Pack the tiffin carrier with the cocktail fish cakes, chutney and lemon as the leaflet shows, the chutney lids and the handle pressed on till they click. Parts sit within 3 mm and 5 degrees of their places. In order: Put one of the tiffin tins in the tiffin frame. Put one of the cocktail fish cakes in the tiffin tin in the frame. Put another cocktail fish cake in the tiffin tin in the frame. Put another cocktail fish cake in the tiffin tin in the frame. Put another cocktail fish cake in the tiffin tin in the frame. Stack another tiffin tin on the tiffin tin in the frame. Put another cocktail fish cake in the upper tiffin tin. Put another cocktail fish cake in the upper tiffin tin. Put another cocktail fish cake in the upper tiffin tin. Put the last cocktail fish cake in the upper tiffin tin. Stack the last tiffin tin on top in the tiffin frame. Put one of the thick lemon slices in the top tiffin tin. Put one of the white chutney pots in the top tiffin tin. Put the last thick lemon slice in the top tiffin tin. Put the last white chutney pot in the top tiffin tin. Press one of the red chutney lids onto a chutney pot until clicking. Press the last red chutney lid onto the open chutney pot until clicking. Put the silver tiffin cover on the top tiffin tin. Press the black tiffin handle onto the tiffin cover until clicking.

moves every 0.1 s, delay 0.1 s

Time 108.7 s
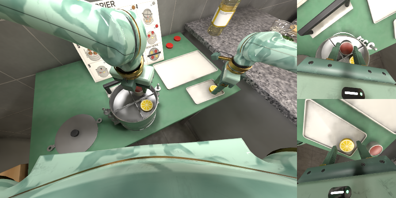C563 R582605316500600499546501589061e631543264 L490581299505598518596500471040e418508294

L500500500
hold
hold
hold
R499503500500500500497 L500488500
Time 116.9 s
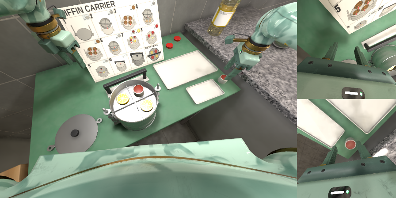C563 R596597330499600499530501596061e630543267 L425577327500600500596500471052e378522271

R508515502
hold
hold
hold
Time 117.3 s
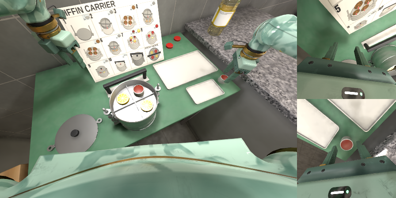C563 R599602331500600499529501596061e630545266 L425577327500600500596500471052e378522271

R501504500
R500508500
R499508500
R500507500
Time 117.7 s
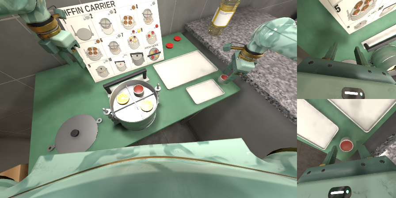C563 R599605331500600500529500596061e630546266 L425577327500600500596500471052e378522271

R500504500
R500501499
hold
R500499499500500500474
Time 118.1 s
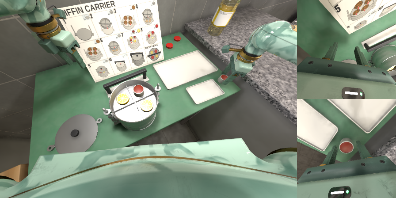C563 R599606331500600500530500596061e630546266 L425577327500600500596500471052e378522271

hold
hold
R500500500
hold
hold
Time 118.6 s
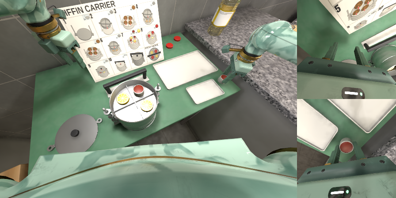C563 R599606332500600499530500596041e630546266 L425577327500600500596500471052e378522271

R499485499500499500500 L497490502
R494470498500498500500 L495480504
R480467492500494499500 L492475506
R466471487500490500500 L490474508
